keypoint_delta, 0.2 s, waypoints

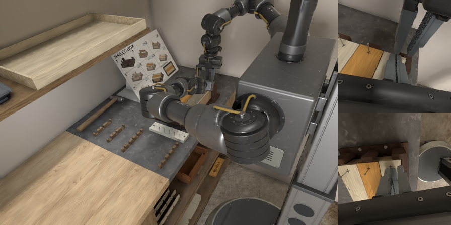R 161 660 1104, 0 100 0, 91 0 -41, 14. L 144 689 1095, 37 48 80, 91 0 -42, 1. Base. Camera 1589, -5 62 78, 100 9 0

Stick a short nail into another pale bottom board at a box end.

R499496500500500501500500500 L499501503496501502504501498 B500500501
